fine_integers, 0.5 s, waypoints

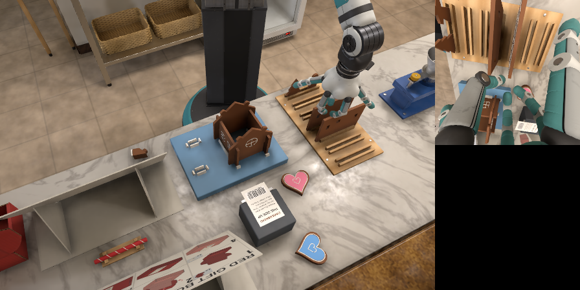R 641 261 182, -4 -2 -100, 94 -34 -3, 24, tips 0 -20 147, 111 -36 131, 12 16 146, -12 16 147, -112 -36 129. Base. Camera 1266 -59 927, -55 -1 -83, 0 100 -2
64091,26099,18162,-25688,-18019,638,2384,0,-1983,14693,11105,-3603,13090,1189,1570,14643,-1189,1637,14683,-11233,-3639,12912,0,0,0

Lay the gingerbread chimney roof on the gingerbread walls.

61889,32298,15962,-18003,-25487,576,2388,0,-1987,14689,11268,-3674,12949,1114,1582,14638,-1154,1584,14681,-11157,-3661,12988,0,0,0
